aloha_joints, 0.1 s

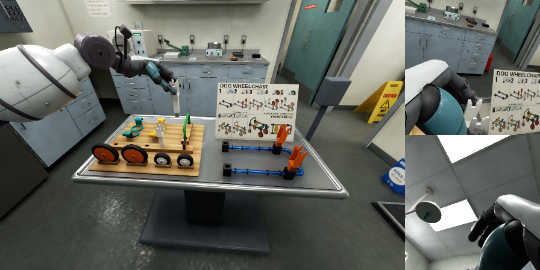R joints 49 27 45 94 141 -72 -54, 599 -557 308, 57 81 13, 0 -16 99, 50, tips 22 23 153, 30 93 155, 6 93 155. L joints 113 55 -60 103 83 -54 62, 830 147 319, 3 -71 -70, -100 -2 -3, 31, tips 21 -31 153, 33 -83 155, 9 -83 154. Torso joints 290. Base. Head 3 36. Camera 263 5 510, 81 4 -59, 5 -100 0
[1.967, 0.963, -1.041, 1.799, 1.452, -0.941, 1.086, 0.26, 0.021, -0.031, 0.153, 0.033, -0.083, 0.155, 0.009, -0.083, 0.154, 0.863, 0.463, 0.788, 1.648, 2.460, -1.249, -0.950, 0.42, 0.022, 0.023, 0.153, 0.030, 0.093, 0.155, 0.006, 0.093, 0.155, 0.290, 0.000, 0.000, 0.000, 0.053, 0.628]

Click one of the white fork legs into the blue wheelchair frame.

[1.976, 0.884, -1.066, 1.817, 1.348, -0.945, 1.197, 0.14, 0.023, -0.042, 0.151, 0.033, -0.076, 0.154, 0.008, -0.078, 0.152, 0.864, 0.463, 0.788, 1.648, 2.460, -1.249, -0.950, 0.43, 0.021, 0.023, 0.153, 0.030, 0.094, 0.155, 0.006, 0.094, 0.155, 0.290, 0.000, 0.000, 0.000, 0.050, 0.630]
